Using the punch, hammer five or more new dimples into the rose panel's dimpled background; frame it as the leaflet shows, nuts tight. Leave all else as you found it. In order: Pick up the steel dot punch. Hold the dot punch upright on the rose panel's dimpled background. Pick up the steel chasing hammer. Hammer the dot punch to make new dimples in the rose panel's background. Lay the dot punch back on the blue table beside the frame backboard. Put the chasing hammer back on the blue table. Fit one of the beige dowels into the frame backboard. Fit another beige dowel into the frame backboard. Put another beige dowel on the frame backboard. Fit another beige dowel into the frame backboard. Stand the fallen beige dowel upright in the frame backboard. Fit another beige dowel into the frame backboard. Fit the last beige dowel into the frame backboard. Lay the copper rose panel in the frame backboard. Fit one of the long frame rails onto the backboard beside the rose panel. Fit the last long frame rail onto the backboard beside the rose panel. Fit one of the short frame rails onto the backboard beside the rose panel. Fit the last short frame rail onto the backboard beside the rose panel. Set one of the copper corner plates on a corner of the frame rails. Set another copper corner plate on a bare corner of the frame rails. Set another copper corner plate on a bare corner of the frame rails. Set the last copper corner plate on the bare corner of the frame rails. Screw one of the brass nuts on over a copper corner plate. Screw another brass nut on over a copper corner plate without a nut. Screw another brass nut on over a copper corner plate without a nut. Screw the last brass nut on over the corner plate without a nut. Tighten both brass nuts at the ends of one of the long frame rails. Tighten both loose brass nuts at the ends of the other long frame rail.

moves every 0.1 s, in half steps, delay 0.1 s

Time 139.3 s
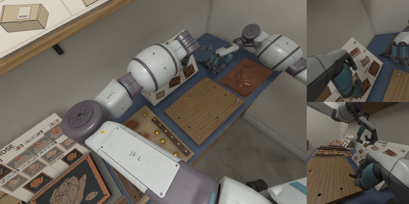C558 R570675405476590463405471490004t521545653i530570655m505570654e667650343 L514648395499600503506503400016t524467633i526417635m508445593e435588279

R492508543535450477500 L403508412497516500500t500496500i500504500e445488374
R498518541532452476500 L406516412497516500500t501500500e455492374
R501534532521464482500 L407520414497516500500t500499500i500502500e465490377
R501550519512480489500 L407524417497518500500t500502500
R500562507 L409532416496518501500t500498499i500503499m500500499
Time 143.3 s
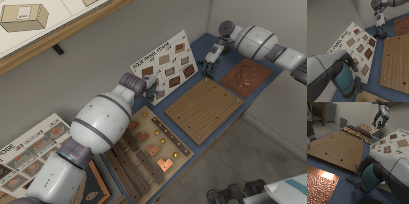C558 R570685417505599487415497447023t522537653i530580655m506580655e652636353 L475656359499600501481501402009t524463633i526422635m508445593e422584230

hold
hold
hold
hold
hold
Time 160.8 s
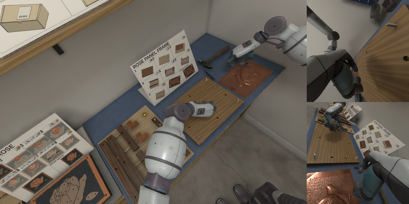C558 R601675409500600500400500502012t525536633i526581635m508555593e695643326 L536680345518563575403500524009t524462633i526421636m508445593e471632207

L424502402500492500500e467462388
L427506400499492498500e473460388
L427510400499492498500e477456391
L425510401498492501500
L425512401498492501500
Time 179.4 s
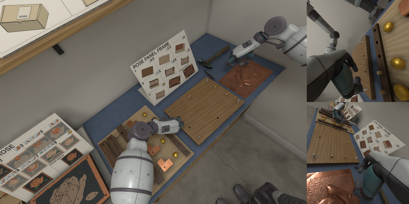C558 R601675409500600500400500502012t525536633i526581635m508555593e695643326 L492683327511566574401501514008t524462633i526421636m509446592e463621185

L457542437504494502500e502494439
L478530469503496500500e503500470
hold
L498500501
hold
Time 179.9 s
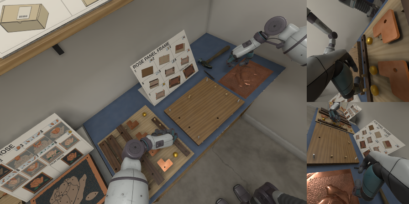C558 R601675409500600500400500502012t525536633i526581635m508555593e695643326 L486688319508564576401499511008t524462633i526421636m509446592e463620176

L500504500
L501514509
L502528516
L502530513
L500522507
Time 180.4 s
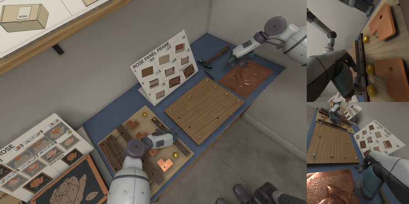C558 R601675409501600500400501502012t525536633i526581635m508555593e695643326 L486693321508564576401500511008t524462633i526421636m509446592e465624179

L500512500
hold
hold
Lt500499500i500502500
Lt500496500i500505500
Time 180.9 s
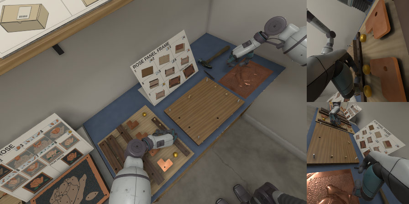C558 R601675409501600500400501502012t525536633i526581635m508555593e695643326 L486695321508564576401499511008t524462633i526422636m509446592e466624179

Li500505500
Lt500496500i501505500
Lt500497500i501505500
Lt500497500i501505500
Lt500497500i500505500
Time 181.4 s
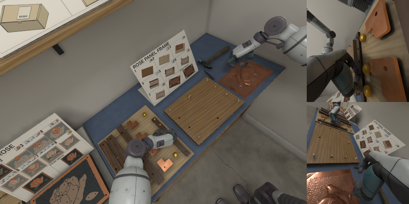C558 R601675409501600500400501502012t525536633i526581635m508555593e695643326 L486695321508564576401499511000t524457633i527430636m509446592e466624179

Lt500496500i500505500
Lt500501500i500501500
Lt501499499i501503498
Lt501497497i501504496m500500496
Li501504497
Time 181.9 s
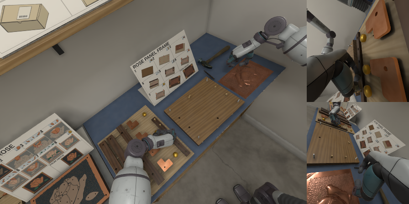C558 R601675409501600500400501502012t525536633i526581635m508555593e695643326 L486695321508564576401499511000t524456633i528432636m509446591e466624179

Lt500495498i501505498m500500496
Lm500500496
Lm500500496
Lm500500496
Lm500500496
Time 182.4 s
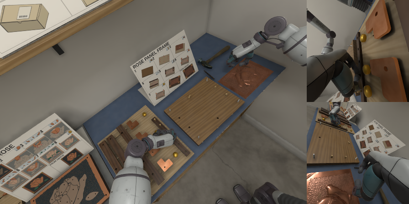C558 R601675409501600500400501502012t525536633i526581635m508555593e695643326 L486695321508564576401500511000t524456633i528432636m509446585e466624179

hold
Lm500500496
L500492500
L500480500
L504458502m500498499
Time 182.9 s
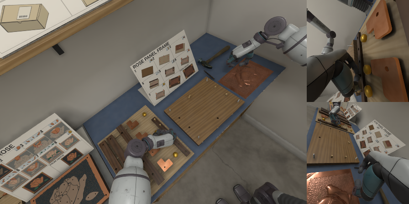C558 R601675409501600500400501502012t525536633i526581635m508555593e695643326 L486693321508564576401500510000t524456633i528432636m509446580e465624179

L512436503e482468493
L538434507500504500500
L575452514500508500500
L604474520500512500500
L614484523502512499500e505516534
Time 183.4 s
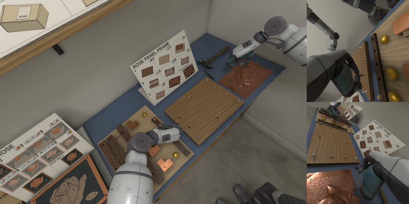C558 R601675409501600500400501502012t525536633i526581635m508555593e695643326 L501680324511564576401499515000t524456633i528432636m509444579e463620181

L614490523502512499500e508518539
L614496521502514499500e512526543
L614498521502514499500e517530547
L614504521502512499500e519534550
L615502522502512499500e522534553
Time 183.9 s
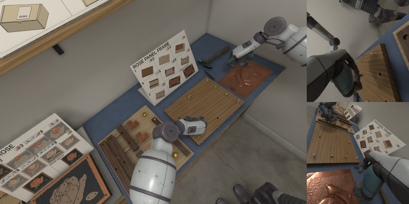C558 R601675409501600500400501502012t525536633i526581635m508555593e695643326 L533678330520563575404499526000t524456633i528432636m509444579e466627193

L617512521502512499500e527536557
L607516521502512499500e530536555
L592528517502510499500e533536548
L565544512500508500500
L534550505
